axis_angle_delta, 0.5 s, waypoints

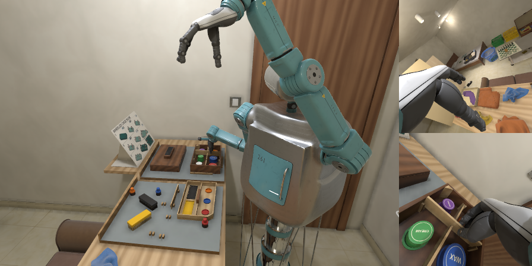R -60 -666 75, -1 -5 -100, -62 -79 4, 0, tips 15 38 124, 24 53 125, 6 53 125. L 447 8 775, 19 0 -98, -98 0 -19, 96, tips 15 12 123, 21 -106 124, 4 -106 125. Base. Camera 801 566 847, -49 -78 -39, -85 53 -1

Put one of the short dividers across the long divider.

right position: 0.0 0.0 -1.4; thumb: 0.2 1.5 -0.6; index: -0.2 -0.8 -0.4; middle: -0.1 -0.8 -0.4
left position: 0.0 -0.1 0.0
base: 0.0 0.0 0.0
